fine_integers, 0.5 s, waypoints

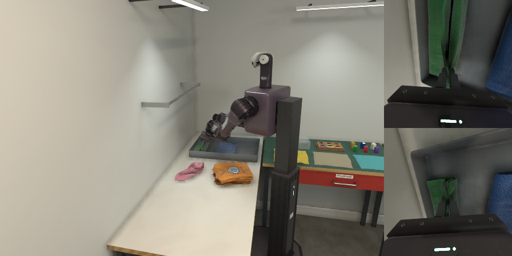R 707 -217 873, 36 19 -91, -81 -43 -41, 7. L 621 -52 871, 36 18 -92, -81 -43 -40, 7. Base. Camera -782 1523 1713, 66 -69 -31, -73 -69 -4
70726,-21677,87269,-23720,14307,-3088,710,62109,-5240,87102,-23751,14328,-3076,728,0,0,0

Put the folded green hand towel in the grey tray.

67959,-23158,84341,-23831,14365,-3023,477,59413,-6754,84191,-23851,14393,-3022,444,-6,11,-2
